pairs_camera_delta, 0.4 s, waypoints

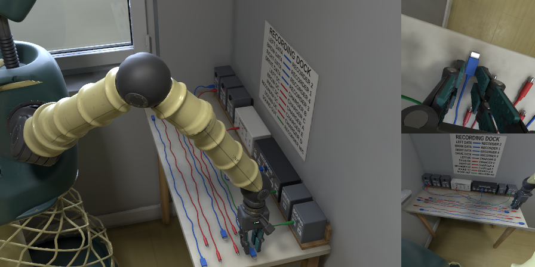R 151 331 1449, 0 81 58, -96 16 -22, 23. Base. Camera 1904, 0 -81 -59

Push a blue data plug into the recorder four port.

position x=+0 y=+8 z=+6 rotation rx=+0.0 ry=+0.1 rz=-0.2 | base forward=+0 left=+0 turn_left=+0.0
